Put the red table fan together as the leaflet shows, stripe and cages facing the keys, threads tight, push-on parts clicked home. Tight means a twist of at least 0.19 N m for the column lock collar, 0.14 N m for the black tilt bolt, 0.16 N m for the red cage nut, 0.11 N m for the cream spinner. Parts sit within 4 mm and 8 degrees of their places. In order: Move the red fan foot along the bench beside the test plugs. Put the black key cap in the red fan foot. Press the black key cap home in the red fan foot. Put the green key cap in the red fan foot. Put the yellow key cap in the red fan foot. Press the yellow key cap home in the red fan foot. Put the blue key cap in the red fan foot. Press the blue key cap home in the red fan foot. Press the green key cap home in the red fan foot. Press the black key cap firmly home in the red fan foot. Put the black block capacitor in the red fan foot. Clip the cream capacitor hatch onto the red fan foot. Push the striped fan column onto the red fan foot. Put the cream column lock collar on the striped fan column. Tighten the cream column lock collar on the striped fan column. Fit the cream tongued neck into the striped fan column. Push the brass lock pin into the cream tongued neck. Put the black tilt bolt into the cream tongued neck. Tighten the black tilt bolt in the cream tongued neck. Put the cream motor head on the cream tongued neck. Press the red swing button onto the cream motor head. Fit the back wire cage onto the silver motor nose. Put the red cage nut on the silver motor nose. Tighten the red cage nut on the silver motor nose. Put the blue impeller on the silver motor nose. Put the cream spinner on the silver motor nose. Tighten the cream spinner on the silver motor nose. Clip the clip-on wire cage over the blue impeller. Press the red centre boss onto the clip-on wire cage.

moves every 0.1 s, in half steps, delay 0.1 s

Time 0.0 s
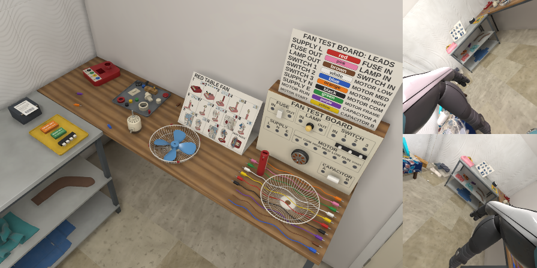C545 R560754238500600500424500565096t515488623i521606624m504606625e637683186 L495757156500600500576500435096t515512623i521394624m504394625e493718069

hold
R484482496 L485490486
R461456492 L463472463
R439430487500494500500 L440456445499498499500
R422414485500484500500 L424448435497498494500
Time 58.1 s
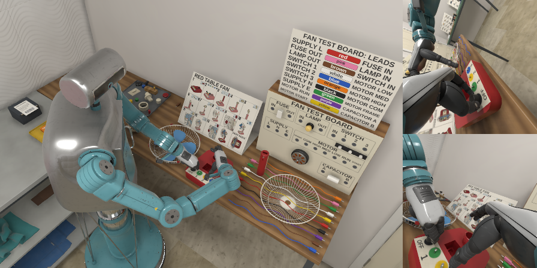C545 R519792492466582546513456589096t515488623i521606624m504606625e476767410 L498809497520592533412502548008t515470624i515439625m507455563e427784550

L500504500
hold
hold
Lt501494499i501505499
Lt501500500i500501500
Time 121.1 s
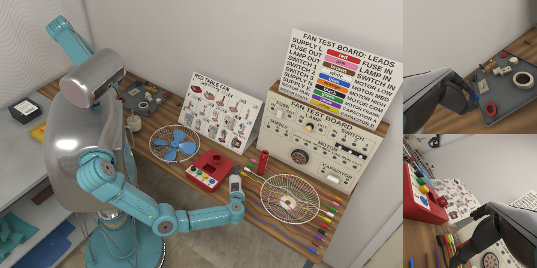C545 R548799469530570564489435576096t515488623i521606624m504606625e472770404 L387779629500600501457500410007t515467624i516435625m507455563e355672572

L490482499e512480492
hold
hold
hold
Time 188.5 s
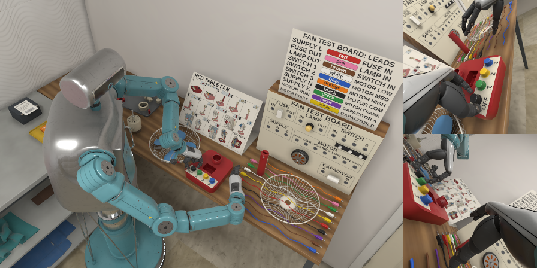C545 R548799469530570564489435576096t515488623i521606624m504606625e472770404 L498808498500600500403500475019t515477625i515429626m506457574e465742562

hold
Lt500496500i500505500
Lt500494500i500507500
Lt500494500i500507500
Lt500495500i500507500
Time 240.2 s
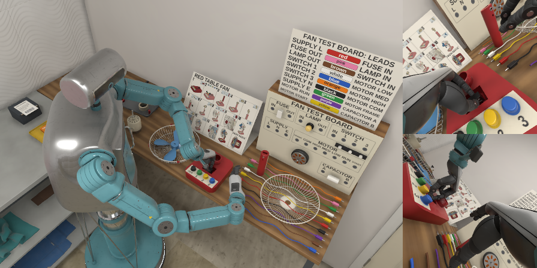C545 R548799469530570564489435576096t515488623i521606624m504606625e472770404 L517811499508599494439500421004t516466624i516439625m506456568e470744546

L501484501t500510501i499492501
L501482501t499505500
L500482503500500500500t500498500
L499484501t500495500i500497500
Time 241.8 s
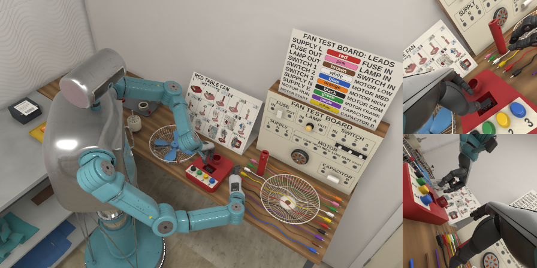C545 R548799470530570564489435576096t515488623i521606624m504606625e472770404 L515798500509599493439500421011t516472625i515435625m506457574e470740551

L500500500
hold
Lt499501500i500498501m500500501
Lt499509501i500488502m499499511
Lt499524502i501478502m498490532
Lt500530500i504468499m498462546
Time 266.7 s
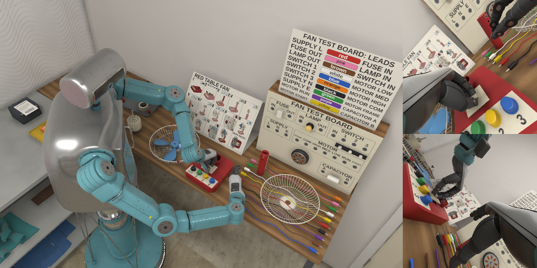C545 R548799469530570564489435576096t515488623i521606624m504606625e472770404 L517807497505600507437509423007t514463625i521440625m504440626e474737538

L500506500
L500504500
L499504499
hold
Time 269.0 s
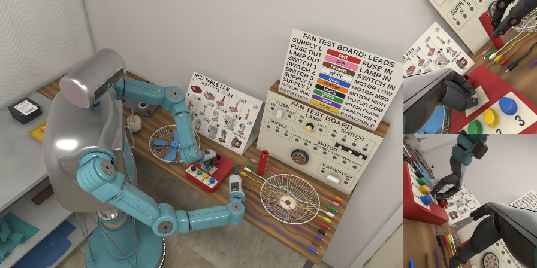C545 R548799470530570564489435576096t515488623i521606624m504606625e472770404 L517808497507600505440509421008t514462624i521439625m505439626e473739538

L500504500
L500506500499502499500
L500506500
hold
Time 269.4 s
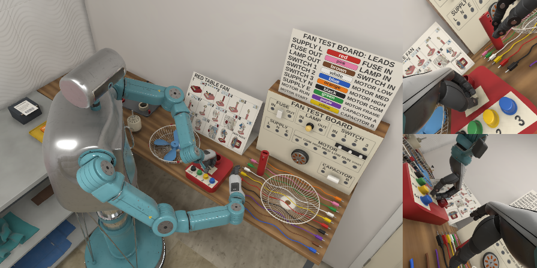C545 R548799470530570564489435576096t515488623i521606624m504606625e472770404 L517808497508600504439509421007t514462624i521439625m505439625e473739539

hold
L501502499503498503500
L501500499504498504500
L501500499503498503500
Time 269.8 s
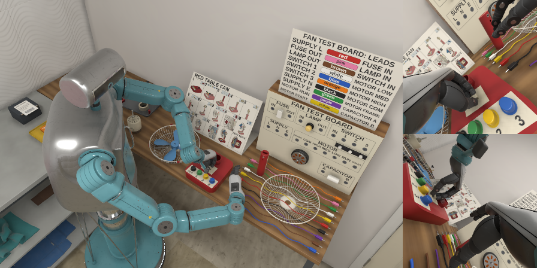C545 R548799469530570564489435576096t515488623i521606624m504606625e472770404 L517808497506600506440509421007t514462624i521439625m505439625e473738538

hold
hold
Lt503491497
hold
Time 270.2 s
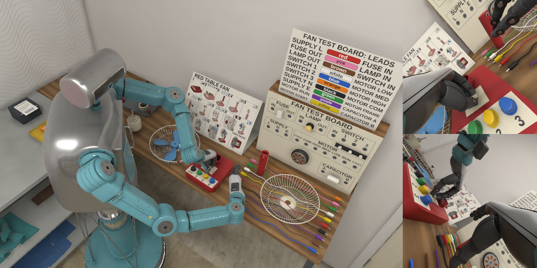C545 R548799470530570564489435576096t515488623i521606624m504606625e472770404 L517808497506600506440509421007t515462624i521440625m505439625e473738538

hold
L500500500499500499500
L500502500497500497500
L500504500498500496500
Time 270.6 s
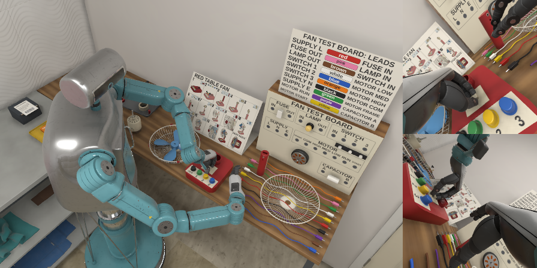C545 R548799469530570564489435576096t515488623i521606624m504606625e472770404 L517808497507600505440508421007t515462624i521440625m505439625e473739538

L500504500
L500504500499502499500e501494501
hold
L500504500
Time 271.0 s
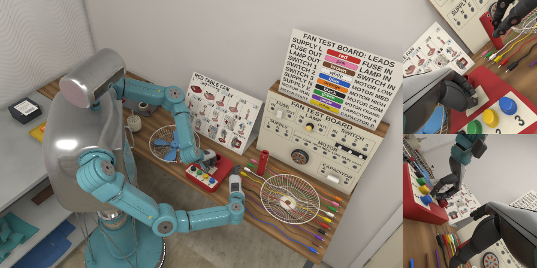C545 R548799469530570564489435576096t515488623i521606624m504606625e472770404 L517809497509600504439509421007t515462624i521439625m505439625e473738539

hold
hold
L500502500503502500500
L500502500506504500500t502494499i500505499m500504499
L499500499t500498500i500502500m500501500
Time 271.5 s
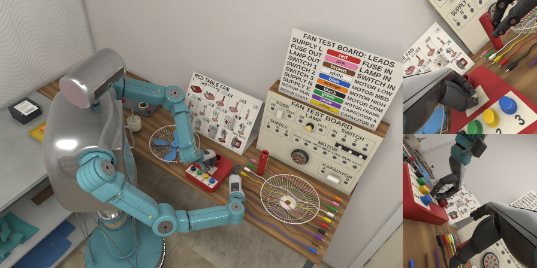C545 R548799470530570564489435576096t515488623i521606624m504606625e472770404 L517808497509599506438510422008t515462624i521439625m505439626e473738538

Lt500501500i500499500m500499500
L499500499501500499500m500499500
Lt500502499i500498499m500498499
Lt500502500
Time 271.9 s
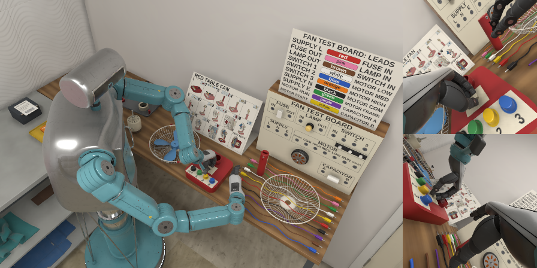C545 R548799470530570564489435576096t515488623i521606624m504606625e472770404 L517808497509599507438511422011t515463624i521437625m505437626e473738538

Lt500502500
Lt500502500
L500500500t500502500i500501500
L500496500t500502500i500502500m500501500
L500492500501500501500
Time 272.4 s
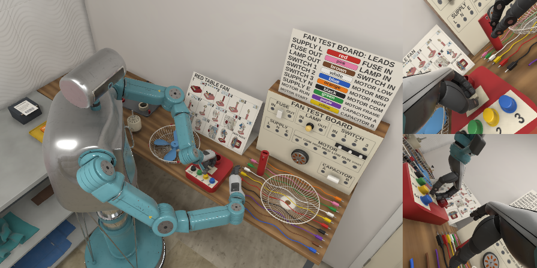C545 R548799469530570564489435576096t515488623i521606624m504606625e472770404 L517808497509599507438511422013t515465624i521437625m505436625e473738538

L500488500i500502500
L501486499t500502500m500501500
L500490500
hold
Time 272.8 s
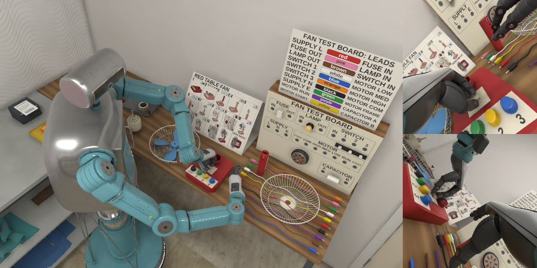C545 R548799469530570564489435576096t515488623i521606624m504606625e472770404 L517806497509599508438511423013t515467624i521439625m505438625e474736538

Li500499500
Lt500501500
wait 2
L503500506497500506500t500496500i500503500m500505500
L507500510495500509500
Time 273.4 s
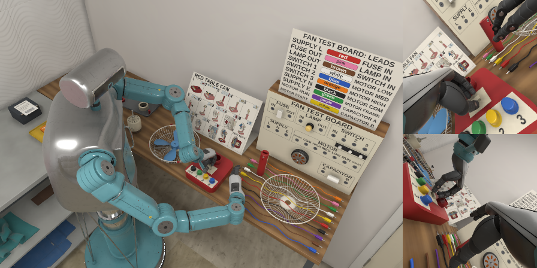C545 R548799469530570564489435576096t515488623i521606624m504606625e472770404 L517806497508599507438511423015t515468624i521438625m505438625e474736539

L506500508i500504500m500505500
L502502504500500503500t500497500i500504500m500505500
L500508500t500497500i500504500m500505500
L500514500t500497500i500504500m500505500
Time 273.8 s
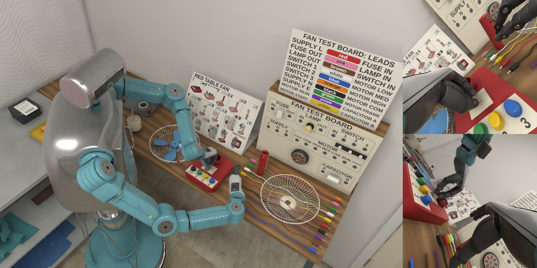C545 R548799470530570564489435576096t515488623i521606624m504606625e472770404 L518806499504600506437507422004t515463624i521443625m505445625e474736540

L500516500t500497500i500504500
L499516499t500496500i500504500m499500500
L499516499i500504500
L497516500499500501500t500495500
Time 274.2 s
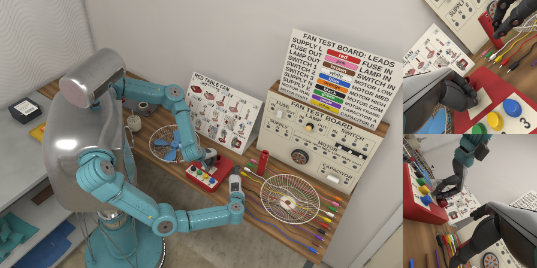C545 R548799469530570564489435576096t515488623i521606624m504606625e472770404 L518807498505600506437508422000t515461624i522447625m504447625e473737539

Lt502492497i499505498m501504499
Lt503483493i498510495m501507497
Lt504475488i498515492m501510495
Lt504476489
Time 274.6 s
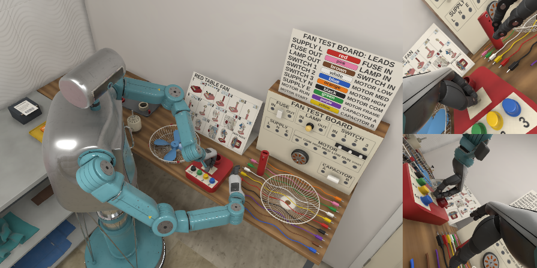C545 R548799469530570564489435576096t515488623i521606624m504606625e472770404 L518807498505600506437507422000t515459624i521450625m504446625e473737539

R501498496t500502501i500498501m500497500 L499514501
R496482478493494496500t500508501i500492501m500492500 L499504501
R491464459484488494500t500511501i500489501m500488500 L499490501t503477489i497514493
R486452447474478487500t500512500i500488500m500488500 L499474499t502490495i498505497m500500499
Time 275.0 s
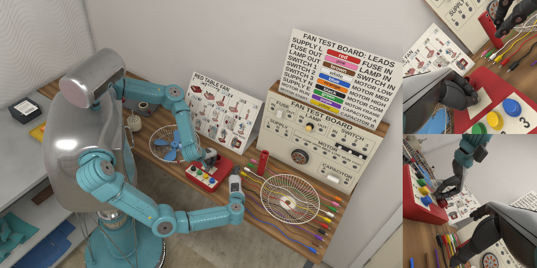C545 R547796466530572562486439578092t515494624i521599626m504601625e472769399 L518807499504600505438507422000t515459624i523449625m504447625e473737540

R483446444464470483500t500512500i500489500m500488500 L499456499t500513500i499485501m500485501e507472507
R485448445461468480500t500504500i500498500m500498500 L500458500t500528502i501467502m500474501
R487454450464470483500t500515500i500491500m500494500 L501466501t501529503i500474502m500479500
R488458454473478488500t500503500i500497500m500496500 L500478500t500521500i498481499m500485499
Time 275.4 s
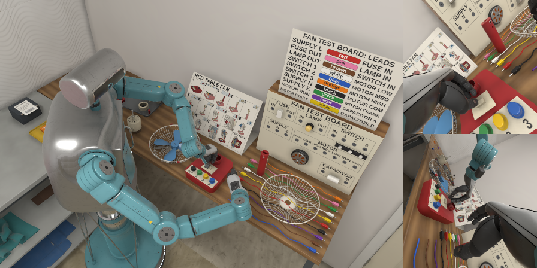C545 R544786454529583548463463585070t515505624i521589626m504590625e477761390 L518799499504600505437507422033t515476625i523428626m504427627e475732541

R490464461483486492500t500510500i500494500 L500488500m500492499
R493480478490492496500t500497500i500501500 L500494500
Li500498500
R500500500500500500500t500495500
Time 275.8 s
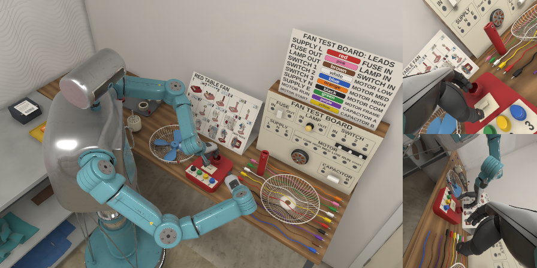C545 R542780447529587541453476585058t515512625i521584626m504585625e478757386 L518796498504600505437507422058t515490624i521416625m504416625e475731542

hold
hold
hold
L500502500t500493500i500506500m500506500
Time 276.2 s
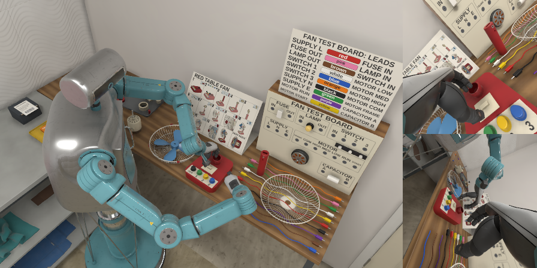C545 R542780447529586541453475585062t515508625i521585626m504585625e478757386 L518796499504600505437507422059t515490624i521416625m504416625e475731542

L500504500t500487500i500512500m500511500
L500504500t500488500i500512500m500512500
L500504500t500490500i500512500m500513500
L500504500t500491500i500512500m500512500
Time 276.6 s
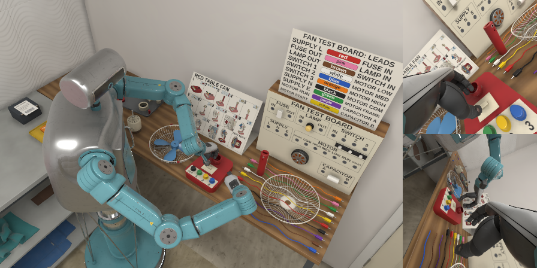C545 R542780447529586541453475585062t515508625i521585626m504585625e478757386 L518797499504600505437507422033t515477624i521429625m504430626e475731542

L500504500t500491500i500505500m500506500
L500504500t500497500i500504500m500504500
L500506500t500497500i500502500
L500506500t500498499i500503499m500502499
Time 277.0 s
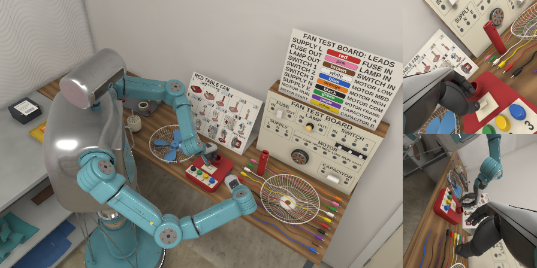C545 R542780447529586541453475585062t515508625i521585626m504585625e478757386 L518798499504600505437507422019t515471624i521437625m504437626e475732541

L500508500t500499500i500501500
L499518499t500498500i500502500
L497528497501502499500t500494498i500504499m500502499
L498532496t499500500i500499500m500499500
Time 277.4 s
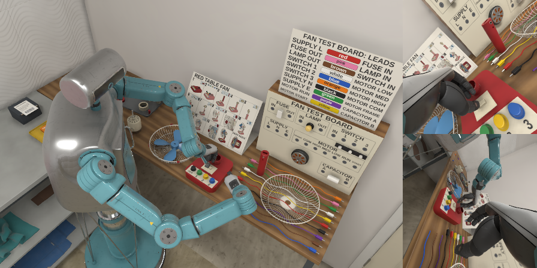C545 R542780447529586541453475585062t515508625i521585626m504585625e478757386 L517802498504600506437507423013t516467624i521440625m504439625e474734541

L498530496t500501501m500499501
L499526499
L500522500499502499500i500499500
L500514500
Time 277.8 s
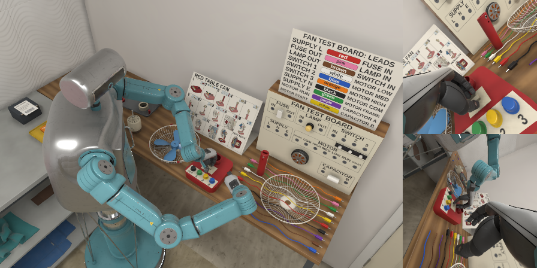C545 R542780447529586541453475585062t515508625i521585626m504585625e478757386 L517808498505600506436508423015t515468625i521437625m504438625e473738539

L499506501500500500500e501496499
hold
hold
Lm500498500
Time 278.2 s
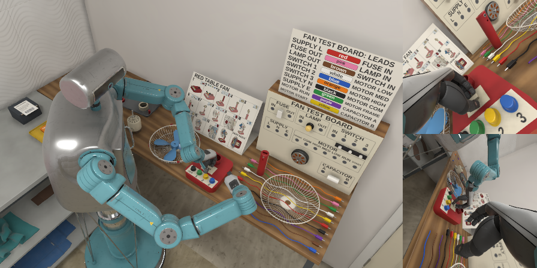C545 R542780447529586541453475585062t515508625i521585626m504585625e478757386 L517808498505600506436508423015t516468625i521437625m504439625e474737539

Lt499494500i500504500m500505500
hold
Lt500494499i500504500m500499500
Lt500498499i499500500m500501499
Lt501493498i500503499m500503499
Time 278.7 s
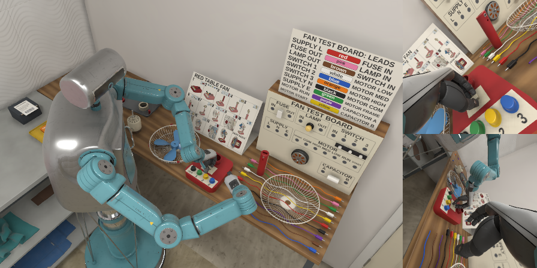C545 R542780447529586541453475585062t515508625i521585626m504585625e478757386 L517808498505600506436508423010t515464625i521440626m504439625e474737539

Lt501488496i500507497m500506498
Lt501486495i500509497m500507498
hold
hold
Lm500506497
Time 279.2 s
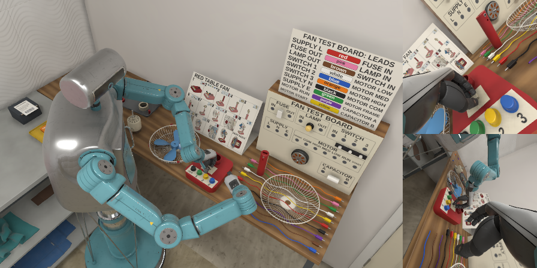C545 R542780447529586541453475585062t515508625i521585626m504585625e478757386 L517808498505600506436508423007t515463624i521441625m504441626e474737539

hold
hold
L500496500
L500490500
L501484499
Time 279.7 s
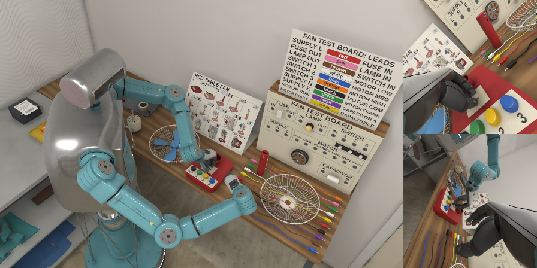C545 R542780447529586541453475585062t515508625i521585626m504585625e478757386 L517808498505600506436508423007t515463624i521441625m504441625e474737540

L501480499
L500478500
L499478501
L500484500
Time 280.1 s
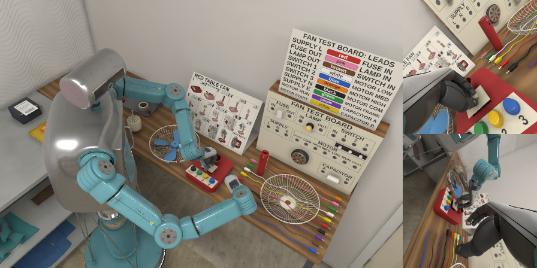C545 R542780447529586541453475585062t515508625i521585626m504585625e478757386 L517804498505600506436508423007t515463624i521441625m504441625e474735541

L500492500
hold
hold
hold
L501512501497502500500
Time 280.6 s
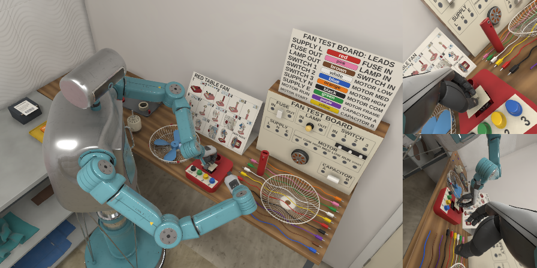C545 R542780447529586541453475585062t515508625i521585626m504585625e478757386 L517802498505600506436508423007t515463624i521441625m504441625e474734541

L501524501494504500500
L501524501
L499514501499502499500
L499508499
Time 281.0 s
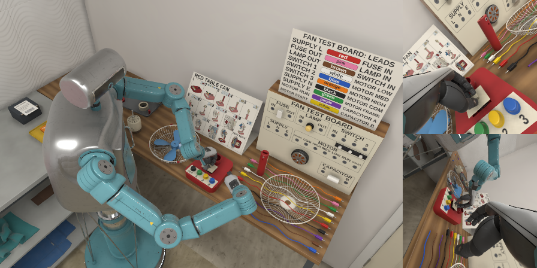C545 R542780447529586541453475585062t515508625i521585626m504585625e478757386 L517806498505600503435506424007t515463624i521441625m504441625e473736542

L500504500
hold
hold
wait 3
L500504500
